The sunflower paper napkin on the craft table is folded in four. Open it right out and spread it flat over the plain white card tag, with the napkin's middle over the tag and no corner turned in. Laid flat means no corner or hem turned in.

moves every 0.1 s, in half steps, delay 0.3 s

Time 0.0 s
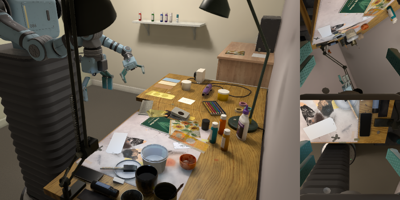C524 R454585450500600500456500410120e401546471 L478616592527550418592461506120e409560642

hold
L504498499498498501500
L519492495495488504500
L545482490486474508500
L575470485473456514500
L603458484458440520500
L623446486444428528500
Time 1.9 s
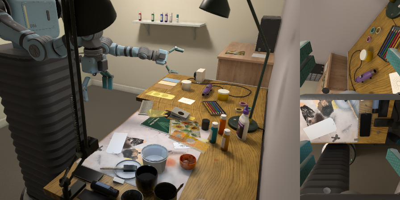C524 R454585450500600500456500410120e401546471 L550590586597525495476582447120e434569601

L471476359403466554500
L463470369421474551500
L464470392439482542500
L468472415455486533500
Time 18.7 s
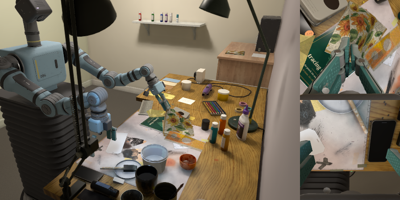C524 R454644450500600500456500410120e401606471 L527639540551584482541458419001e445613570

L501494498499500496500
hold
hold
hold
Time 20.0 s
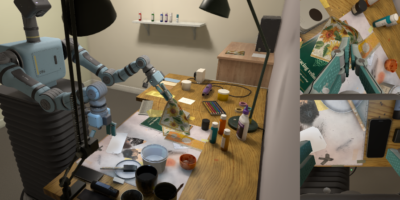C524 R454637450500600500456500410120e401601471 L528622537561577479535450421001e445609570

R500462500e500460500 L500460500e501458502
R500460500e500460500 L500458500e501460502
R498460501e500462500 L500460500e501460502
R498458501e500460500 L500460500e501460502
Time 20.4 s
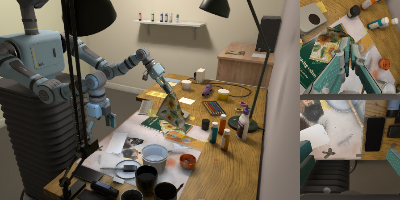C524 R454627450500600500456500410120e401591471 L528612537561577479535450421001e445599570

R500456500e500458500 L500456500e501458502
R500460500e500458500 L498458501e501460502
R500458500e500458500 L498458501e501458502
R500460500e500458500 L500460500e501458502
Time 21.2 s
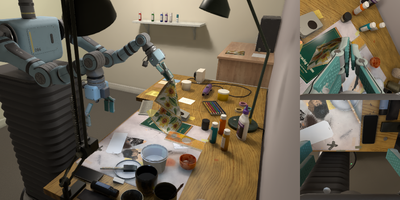C524 R454609450500600500456500410120e401573471 L528594537561577479535450421001e445581570

R500462500e500460500 L498462501e501462502
R500458500e500460500 L498458501e501460502
R500460500e500460500 L500460500e501458502
R498462501e500460500 L500462500e500458500
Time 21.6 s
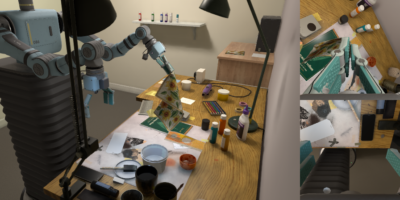C524 R454600450500600500456500410120e401564471 L528585537561577479535450421001e445572570

R498462501e498460501 L500462500e499458502
R500466500e498460501 L498466501e497462503
R500478500e498470501 L498478501e497472503
R500488500 L500488500
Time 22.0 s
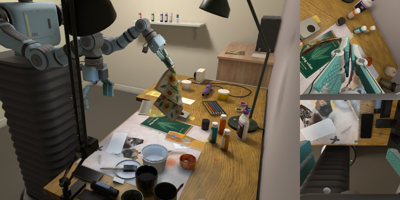C524 R454591450500600500456500410120e401555471 L528576537561577479535450421001e445563570

hold
hold
hold
hold
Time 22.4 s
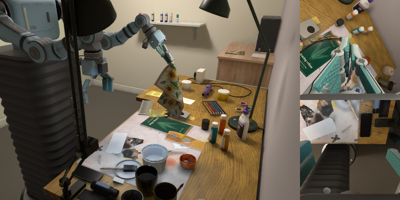C524 R454587450500600500456500410120e401548471 L528572537561577479535450421001e444557570

hold
hold
hold
hold
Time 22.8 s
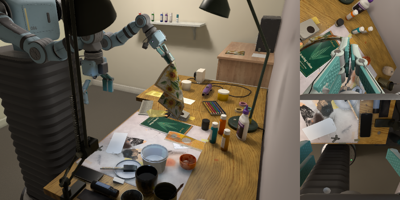C524 R454587450500600500456500410120e401549471 L528572537561577479535450421001e444557570

hold
L499498496504508499500
L496498493509516495500
L495496489515522494500
L494496487519526493500
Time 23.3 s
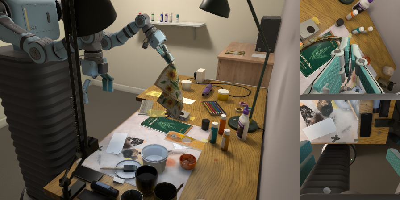C524 R454587450500600500456500410120e401549471 L528572537561577479535450421001e445557570

L494496485521528492500
L494498487521528492500
L494498487521528492500
L494498487519528493500
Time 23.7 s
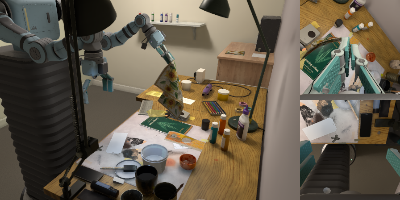C524 R454587450500600500456500410120e401549471 L527572535560576477521458412001e444557569

L494498485520530490500
L494498485520530490500
L494498485519528493500
L494498485521528492500
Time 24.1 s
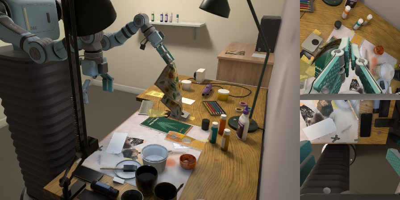C524 R454587450500600500456500410120e401549471 L526572532560576476499471404001e444557567

L494498487521528492500
L496498487518528491500
L496498485518528491500
L494498485520528490500
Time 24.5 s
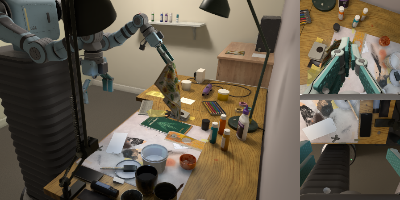C524 R454587450500600500456500410120e401549471 L525571528560576475474489404001e443557565

L496498485520528490500
L496500485520528490500
L495500483520530490500
L495500483518530491500
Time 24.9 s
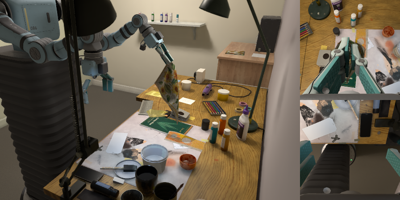C524 R454587450500600500456500410120e401549471 L524571526559576474456503410001e442557563

L496498485518528491500
L496498485518528491500
L495500483518528491500
L495500483518528489500
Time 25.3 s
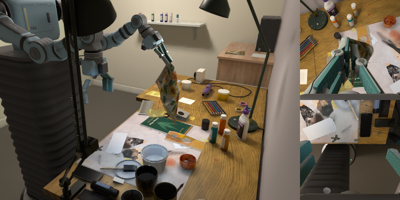C524 R454587450500600500456500410120e401549471 L523571522559576472438520424001e442556561

L495500483520528488500
L495500483520528488500
L495500483520528488500
L495502483518528491500
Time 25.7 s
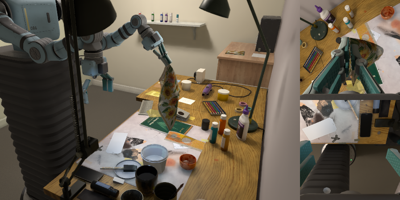C524 R454587450500600500456500410120e401549471 L522571518558576470426534442001e441556559

L497502482518528491500
L497500482520528488500
L495500483520528488500
L495500481518530489500
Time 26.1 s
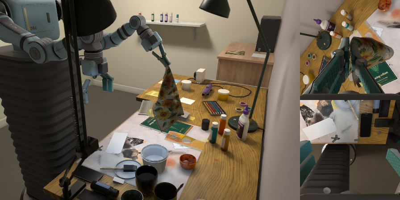C524 R454587450500600500456500410120e401549471 L522572514558575469419548465001e440555557

L497500480518528489500
L497500482518528489500
L497500482519528486500
L497500480519528486500
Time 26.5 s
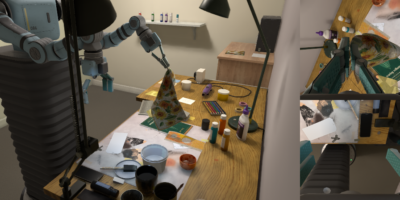C524 R454587450500600500456500410120e401549471 L521572510557575467419558490001e440554555

L497502480518528489500
L497502480518528489500
L497500482517528487500
L499500482519528486500
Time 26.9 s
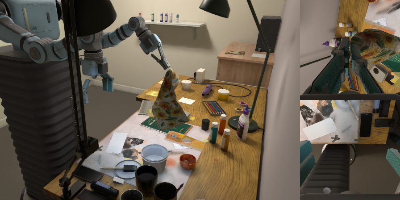C524 R454587450500600500456500410120e401549471 L520572506557575466425565516001e439553553

L498500480518528489500
L497500480517528487500
L497502480517530487500
L497502480519528486500
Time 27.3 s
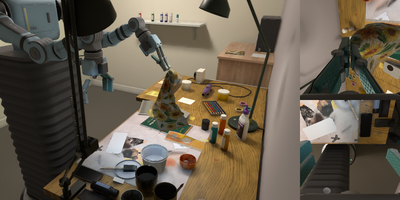C524 R454587450500600500456500410120e401549471 L520573502557574464437567540001e439551551

L497500480520528488500
L497500480518528489500
L498500484514524490500
L499500488510518491500
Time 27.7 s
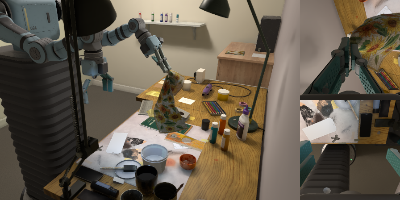C524 R454587450500600500456500410120e401549471 L519573497556574463454565560001e439549550

L500498494507510496500
L499498498
L498500501500500500500
hold
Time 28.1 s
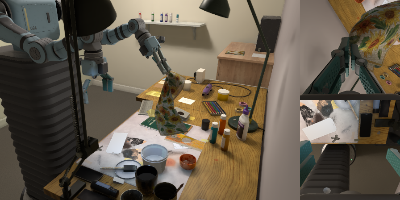C524 R454587450500600500456500410120e401549471 L519574494555574461471560574001e439547548

hold
hold
hold
hold
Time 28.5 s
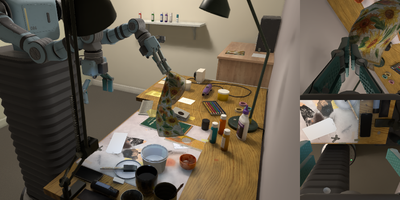C524 R454587450500600500456500410120e401549471 L519573493554574461472559575001e439546548

hold
hold
hold
hold
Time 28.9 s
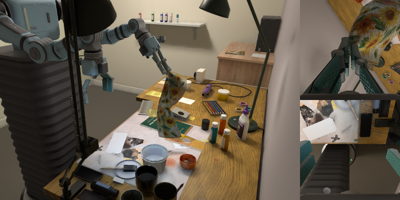C524 R454587450500600500456500410120e401549471 L519573493554575461472559575001e439546548

hold
hold
hold
hold
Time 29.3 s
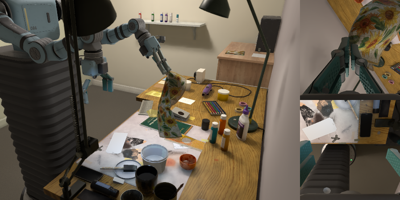C524 R454587450500600500456500410120e401549471 L519573494554575461472559575001e439546548

hold
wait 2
L507504502505506495500
L513510503510512491500
L518514505515518487500
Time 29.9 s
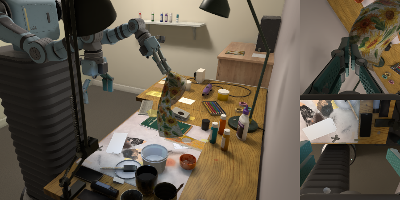C524 R454587450500600500456500410120e401549471 L519573494554575461472559575001e439546548

L520514505517522485500
L522516504518524483500
L519520507518524483500
L502528508512514490500
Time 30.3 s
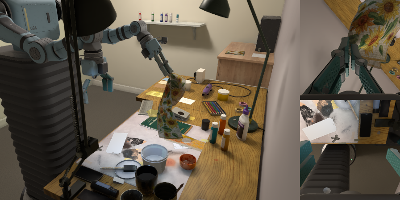C524 R454587450500600500456500410120e401549471 L522576494556574462484554583001e440545548

L482538509504504501500
L463548508498494507500
L451554510493488512500
L445558511490484515500
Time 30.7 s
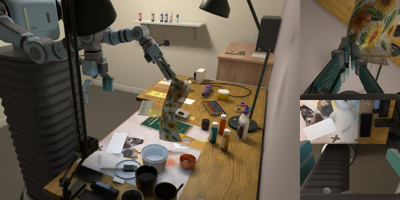C524 R454587450500600500456500410120e401549471 L524581496557573462500546589001e441545550

L443560510490484517500
L444558509490484517500
L445558511489484520500
L446554509487484520500
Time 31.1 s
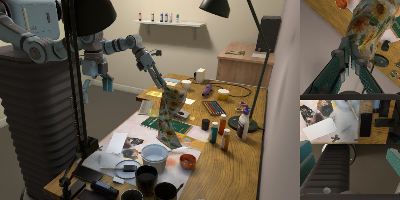C524 R454587450500600500456500410120e401549471 L514593498554576463488551585001e434558551

L446552509488482524500
L448546508487482527500
L450544508483484530500
L450544508481482530500
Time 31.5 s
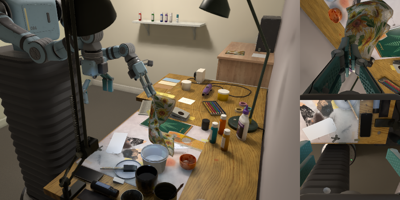C524 R454587450500600500456500410120e401549471 L501606500546580462468555577001e424570553

L455540509482482526500
L462532506487486520500
L472524504492490515500
L486512502
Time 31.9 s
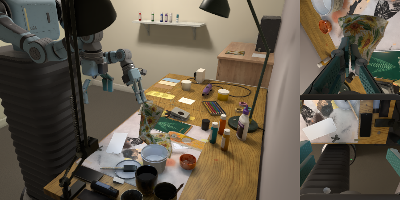C524 R454587450500600500456500410120e401549471 L491614502536583458449556566001e420574556

L496504501499498502500
hold
hold
hold
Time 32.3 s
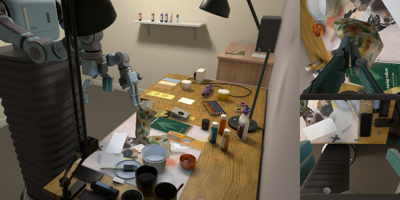C524 R454587450500600500456500410120e401549471 L487618502532584455441555560001e417577558

hold
hold
hold
hold
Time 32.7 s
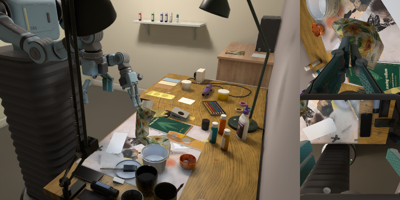C524 R454587450500600500456500410120e401549471 L487619503532584455441554559001e417577559

hold
hold
L488504501497498505500
L474512505494494510500
L457522508488490516500
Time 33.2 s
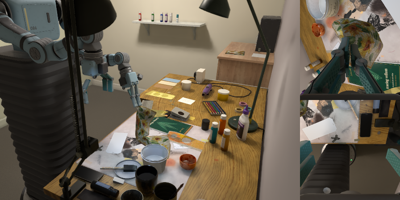C524 R454587450500600500456500410120e401549471 L487619503532584455441554559001e417577559

L444530509483486521500
L437534511482484524500
L435534512480484526500
L433536513480484526500
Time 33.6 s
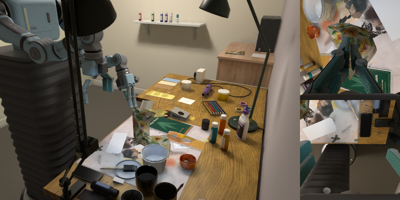C524 R454587450500600500456500410120e401549471 L480622504527583452433553552001e413580560

L435538512481484528500
L440538508483484530500
L446540507483484530500
L448542506485484529500
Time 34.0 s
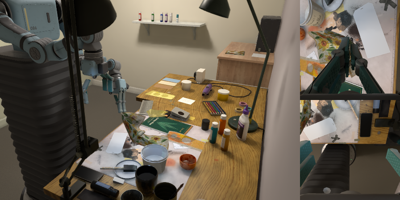C524 R454587450500600500456500410120e401549471 L466630506519580443418545536001e403586567

L452542505487484528500
L452542505489482528500
L454542505491482525500
L460540505492484525500
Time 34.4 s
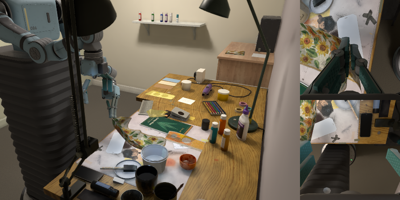C524 R454587450500600500456500410120e401549471 L454638508510576436407530521001e396589572

L470538504494486522500
L474538503497484519500
L478536504499484519500
L482530503498486515500
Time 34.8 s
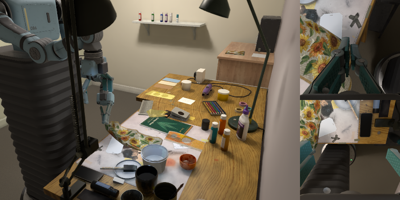C524 R454587450500600500456500410120e401549471 L445647509504573431401512507001e392590576

L486522502499490511500
L492512502
L496504501501498502500
hold
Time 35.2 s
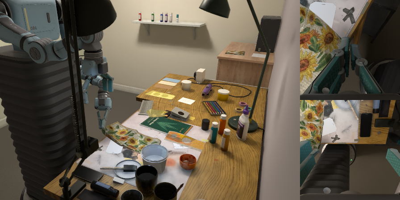C524 R454587450500600500456500410120e401549471 L440655509502572430400499496001e391590576

hold
hold
L500500500500500500510
L500502500500500500515
L500504500
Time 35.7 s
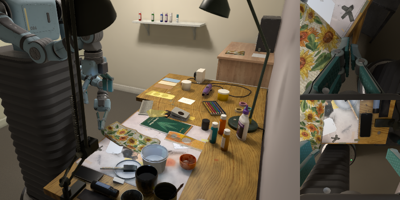C524 R454587450500600500456500410120e401549471 L440656509502572430400498494001e390590576

L500506500500500500515
L501504502
L501498504
L500478515
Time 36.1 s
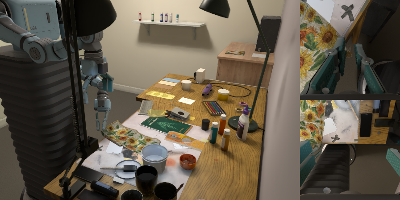C524 R454587450500600500456500410120e401549471 L440657509502572430400498494019e391590576

L499456525
L500450531501498502500
R498498501 L502458531501496504500
L510476528505488509503
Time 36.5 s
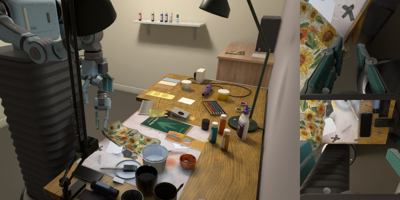C524 R454587450500600500456500410120e401549471 L440654511502572430400498494026e390591578

L518494526510480514504
L524506527513476515500
L526512526513472517500
L525514528515470517500
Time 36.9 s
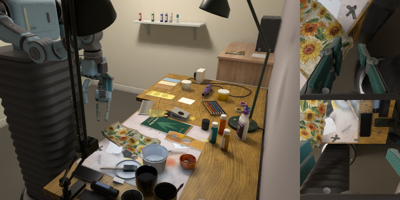C524 R454587450500600500456500410120e401549471 L441646518504574433401493487030e386591583

L525514528515472517504
L525512528515470517500
L524512527515470517500
L524514527515472517500
